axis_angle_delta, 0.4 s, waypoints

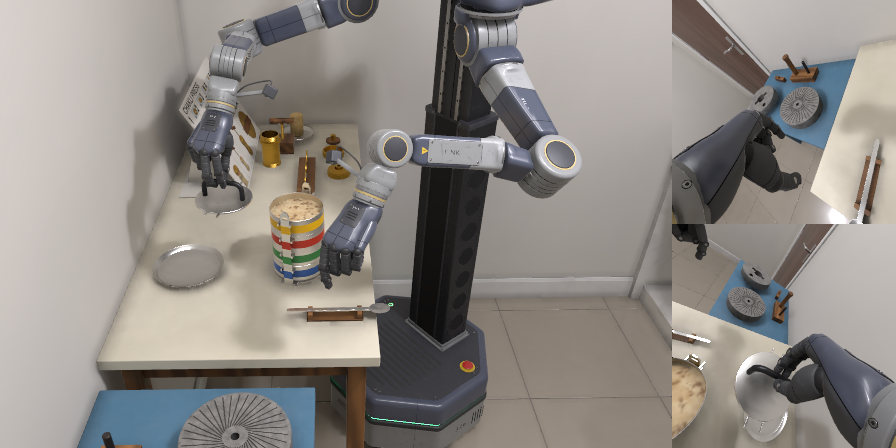R 580 -20 263, 1 0 -100, 81 58 1, 6, tips 15 36 125, 24 55 126, 6 57 125, -10 43 56, -22 42 51. L 523 315 204, 0 0 -100, -97 -26 0, 40, tips 15 -9 125, 15 -84 125, 6 -43 74, -10 -40 66, -21 -39 59. Base. Camera 1040 994 883, -50 -66 -56, -80 60 -1

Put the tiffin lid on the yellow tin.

right position: 0.2 0.3 -0.2; rotation: -0.69 0.72 0.07 0.2; gripper: 0.0; thumb: 0.2 1.8 -0.6; index: -0.3 -1.2 -0.5; middle: -0.1 -0.7 -0.3; ring: 0.1 -0.1 0.0; little: 0.1 0.0 0.0
left position: 0.4 0.2 -0.2; rotation: -0.75 0.66 -0.02 0.2; gripper: 4.1; thumb: 0.0 0.1 0.0; index: 0.0 0.0 0.0; middle: 0.0 0.0 -0.1; ring: 0.0 -0.1 -0.1; little: 0.0 0.0 0.0
base: -0.9 -0.6 -0.1
